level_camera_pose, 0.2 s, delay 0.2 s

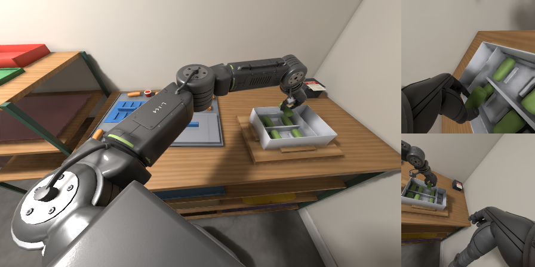R 453 85 40, 0 100 0, 54 0 84, 81, tips 13 -10 103, 18 89 104, 3 90 105, -11 90 102, -24 88 86. L 360 349 451, -2 96 28, -100 0 -7, 14, tips 14 -22 104, 13 -57 105, 6 -38 53, -8 -36 47, -18 -35 43. Base. Head 33 48. Camera 474, 0 75 66, 100 0 0
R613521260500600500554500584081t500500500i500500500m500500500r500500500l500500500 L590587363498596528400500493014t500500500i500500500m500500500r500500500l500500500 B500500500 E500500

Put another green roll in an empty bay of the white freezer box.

L590592363498596529400500495000t500487497i502511497
